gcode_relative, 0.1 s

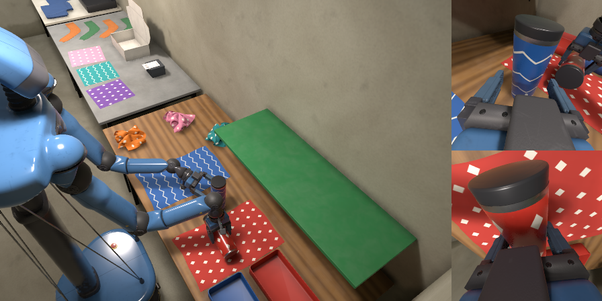R 521 -425 66, 4 -19 -98, 100 -5 5, 75. L 596 -214 107, 50 -81 -31, -85 -53 0, 94. Base. Camera 139 -1033 1348, 38 58 -72, 85 -53 2

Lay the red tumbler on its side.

T1 G91 G1 X1.0 Y-3.8 Z-5.9 A-2.8 B0.9 C0.9 S70.2
T2 G91 G1 X2.0 Y-3.6 Z-0.3
